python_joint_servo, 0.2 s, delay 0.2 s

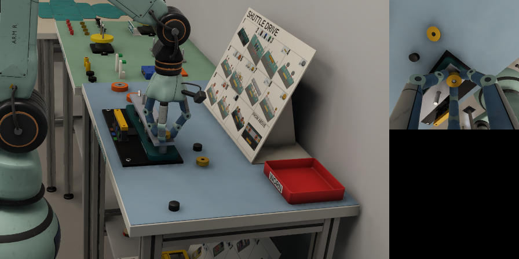R joints 4 -15 129 1 55 167, 279 -18 69, 0 0 -100, -99 -15 0, 25, tips 0 -20 146, 17 11 146, -18 10 146. Torso joints 147. Base. Camera -56 -1230 639, 29 87 -40, 96 -29 8
arm.servo_j([0.067, -0.264, 2.252, 0.016, 0.957, 2.920])
arm.gripper.move(0.025)
arm.move_thumb(0.000, -0.020, 0.146)
arm.move_index(0.017, 0.011, 0.146)
arm.move_middle(-0.018, 0.010, 0.146)
torso.move(0.147)
base.move(0.000, 0.000, 0.000)

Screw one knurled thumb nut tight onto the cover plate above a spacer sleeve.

arm.servo_j([0.066, -0.264, 2.251, 0.013, 0.957, 2.399])
arm.gripper.move(0.031)
arm.move_thumb(0.000, -0.024, 0.146)
arm.move_index(0.019, 0.012, 0.146)
arm.move_middle(-0.021, 0.012, 0.146)
